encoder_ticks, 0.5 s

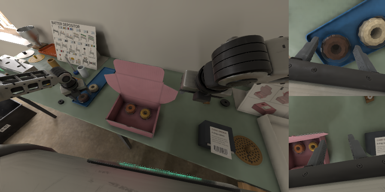R joints 96 40 -92 139 69 -94 104, 358 -121 254, 44 -5 -90, -11 -99 0, 50. L joints 46 72 -72 91 64 -61 63, 420 457 31, 16 13 -98, 62 -79 0, 81. Torso joints 473. Base. Head 9 54. Camera 113 12 537, 58 9 -81, 15 -99 0
3137,2507,1004,3627,2834,974,3230,50,2569,2867,1234,3082,2780,1358,2764,81,473,0,0,2048,2149,2660

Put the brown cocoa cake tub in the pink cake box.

3137,2507,1004,3626,2834,974,3230,50,2567,2867,1234,3082,2778,1360,2765,61,473,0,0,2048,2148,2660
